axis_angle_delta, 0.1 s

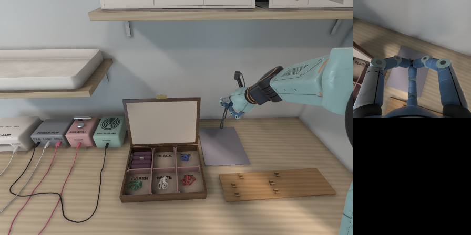R 599 -93 998, 65 13 -75, -16 -94 -31, 5, tips 0 -13 134, 9 5 134, -7 5 133. Base. Head -8 39. Camera 68 198 1407, 76 -11 -64, -14 -99 0

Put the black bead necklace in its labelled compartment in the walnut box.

position: -1.1 1.3 0.1; rotation: 0.44 -0.06 0.89 1.1; gripper: 0.0; thumb: 0.0 0.7 -0.5; index: -1.0 -0.6 -0.7; middle: 0.7 -0.5 -0.6
base: 0.0 0.0 0.0
head: 0.0 -0.1
